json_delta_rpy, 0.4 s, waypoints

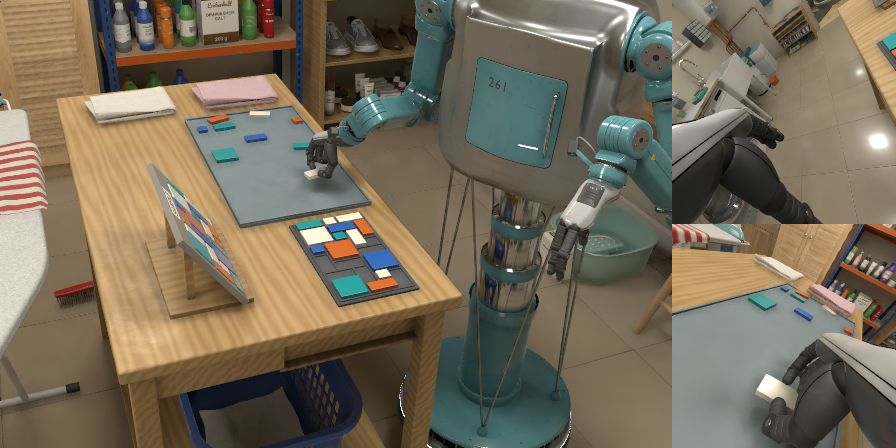R 264 -403 887, 29 -11 -95, -36 -93 0, 11, tips 17 28 107, 18 64 108, 6 44 66. L 361 252 1006, -3 0 -100, -100 0 3, 96, tips 15 12 123, 21 -106 124, 4 -106 125. Base. Camera 1524 619 1782, -67 -51 -54, -62 78 3

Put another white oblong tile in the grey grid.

{"right": {"position": {"x": 90.3, "y": 54.4, "z": 9.0}, "rotation": {"roll": 0.0, "pitch": -0.3, "yaw": 20.1}, "grip": 0.00, "thumb": {"thumb_x": 0.0, "thumb_y": 5.2, "thumb_z": -2.8}, "index": {"index_x": 1.2, "index_y": -7.1, "index_z": -3.0}, "middle": {"middle_x": 0.0, "middle_y": 1.0, "middle_z": -3.7}}, "left": {"position": {"x": 0.1, "y": -0.3, "z": -0.1}}, "base": {"forward": -0.1, "left": -0.2, "turn_left": 0.0}}
